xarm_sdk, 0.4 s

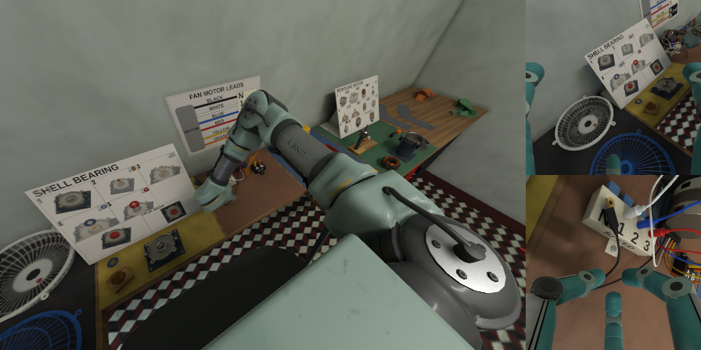R 563 -152 66, 55 -33 -77, -10 -94 33, 21, tips 0 -19 147, 16 9 146, -16 9 147. L 283 511 375, 80 -54 -25, -50 -84 21, 142, tips 0 82 147, 71 -41 147, -71 -41 147. Base. Head -33 48. Camera 91 -39 676, 57 -37 -74, -54 -84 0
right.set_servo_cartesian([562.7, -151.6, 65.6, 156.7, -33.0, 7.1])
right.set_gripper_position(125)
right.move_thumb(0.0, -18.6, 146.8)
right.move_index(16.0, 9.3, 146.2)
right.move_middle(-15.7, 9.3, 146.7)
left.set_servo_cartesian([282.9, 511.0, 374.8, 140.7, -71.0, 6.8])
left.set_gripper_position(850)
left.move_thumb(0.0, 82.0, 146.6)
left.move_index(71.1, -41.1, 146.5)
left.move_middle(-71.1, -41.1, 146.5)
base.move(0.0, 0.0, 0.0)
head.move(-32.8, 47.5)

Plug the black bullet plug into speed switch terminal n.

right.set_servo_cartesian([577.5, -162.9, 77.1, 166.0, -22.3, 41.6])
right.set_gripper_position(129)
right.move_thumb(0.0, -19.0, 146.8)
right.move_index(16.2, 9.4, 146.1)
right.move_middle(-15.8, 9.6, 146.9)
left.set_servo_cartesian([282.9, 510.2, 375.1, 140.9, -71.0, 6.6])
base.move(0.0, 0.1, 0.0)
head.move(-32.7, 47.5)
